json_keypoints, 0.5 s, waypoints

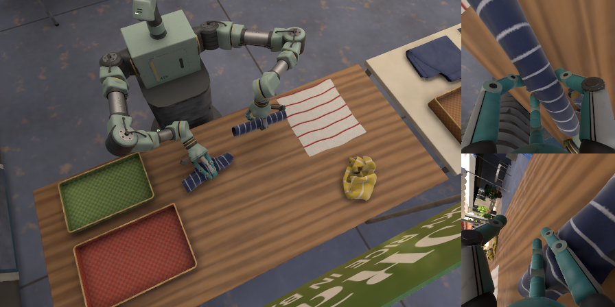R 564 -12 57, 88 22 -42, -41 -10 -91, 47, tips 0 -64 147, 12 8 155, -14 6 155. L 444 275 137, 3 0 -100, 100 0 3, 45, tips 0 39 148, 19 -18 145, -19 -18 144. Base. Camera 927 -88 1203, -34 16 -93, 41 91 1
{"right": {"points": [457.9, -38.3, 107.3, 577.3, -8.9, 87.1, 550.0, -15.7, 26.5], "thumb": [0.0, -64.2, 146.6], "index": [12.1, 7.7, 155.0], "middle": [-14.4, 6.0, 155.1]}, "left": {"points": [440.3, 274.6, 256.5, 477.0, 274.6, 137.7, 412.0, 274.5, 135.4], "thumb": [0.0, 39.4, 147.5], "index": [19.2, -17.7, 144.9], "middle": [-18.8, -18.0, 144.3]}, "base": [0.0, 0.0, 0.000]}

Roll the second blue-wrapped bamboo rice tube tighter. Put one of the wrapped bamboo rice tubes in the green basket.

{"right": {"points": [480.6, -32.5, 102.1, 600.5, -2.9, 83.3, 572.0, -10.0, 20.0], "thumb": [0.0, -64.4, 146.6], "index": [12.2, 12.4, 155.5], "middle": [-14.9, 7.8, 155.4]}, "left": {"points": [440.4, 274.5, 257.3, 470.0, 274.5, 138.2, 419.4, 274.5, 136.4], "thumb": [0.0, 19.3, 141.5], "index": [11.4, -6.6, 140.4], "middle": [-10.6, -6.0, 139.7]}, "base": [0.0, -0.1, 0.000]}
